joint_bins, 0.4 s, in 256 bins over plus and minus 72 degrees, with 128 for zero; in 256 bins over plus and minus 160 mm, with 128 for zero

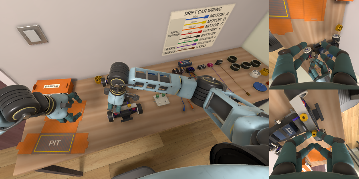R joints 55 26 -69 105 -121 91 97, 432 -23 136, 7 15 -99, -89 46 0, 10, tips 18 -13 130, 19 13 130, -19 6 130, -19 -5 130. L joints 48 59 -58 132 -121 76 50, 435 140 202, 37 -26 -89, 88 -22 43, 36, tips 19 26 131, 19 -26 131, -19 -26 132, -19 26 131. Torso joints 763. Base. Head -17 53. Camera 125 -21 656, 58 -18 -80, -29 -96 0

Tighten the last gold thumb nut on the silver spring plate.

120 121 135 128 109 143 198 0 128 128 128 128 128 128 128 128 128 128 128 128 128 128 128 128 128 128 128 83 128 128 128 128 128 128 128 128 128 128 128 128 128 128 128 128 128 128
